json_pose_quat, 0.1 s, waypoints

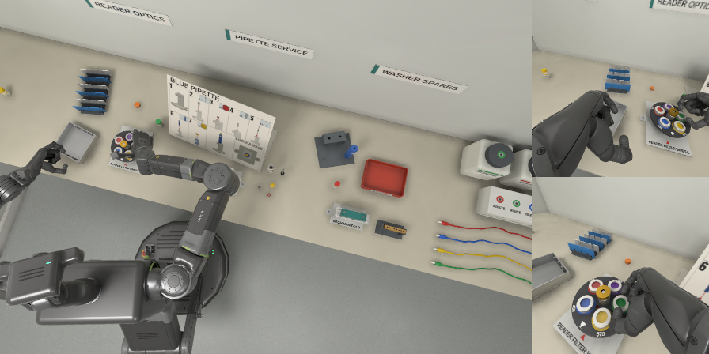R 529 42 65, 2 53 -85, 100 -2 1, 16, tips 17 25 106, 17 68 108, 7 43 73, -10 40 65, -21 39 58. L 460 258 140, 15 -64 -75, -97 -25 2, 28, tips 16 -17 107, 16 -77 108, 6 -43 74, -10 -40 66, -21 -39 60. Base. Camera 150 -481 1357, 18 -1 -98, -2 -100 0
{"right": {"position": [0.529, 0.042, 0.065], "rotation": [0.188, -0.686, -0.674, -0.199], "gripper": 0.016, "thumb": [0.017, 0.025, 0.106], "index": [0.017, 0.068, 0.108], "middle": [0.007, 0.043, 0.073], "ring": [-0.010, 0.040, 0.065], "little": [-0.021, 0.039, 0.058]}, "left": {"position": [0.460, 0.258, 0.140], "rotation": [0.221, 0.743, -0.571, 0.272], "gripper": 0.028, "thumb": [0.016, -0.017, 0.107], "index": [0.016, -0.077, 0.108], "middle": [0.006, -0.043, 0.074], "ring": [-0.010, -0.040, 0.066], "little": [-0.021, -0.039, 0.060]}, "base": [0.000, 0.000, 0.000]}

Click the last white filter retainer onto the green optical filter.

{"right": {"position": [0.530, 0.042, 0.063], "gripper": 0.013, "thumb": [0.017, 0.027, 0.106], "index": [0.018, 0.063, 0.108], "middle": [0.007, 0.044, 0.074], "ring": [-0.010, 0.040, 0.066], "little": [-0.021, 0.039, 0.059]}, "left": {"position": [0.460, 0.259, 0.140], "rotation": [0.220, 0.743, -0.571, 0.272], "gripper": 0.029, "thumb": [0.016, -0.016, 0.107], "index": [0.016, -0.076, 0.108], "middle": [0.006, -0.043, 0.075], "little": [-0.022, -0.039, 0.060]}}
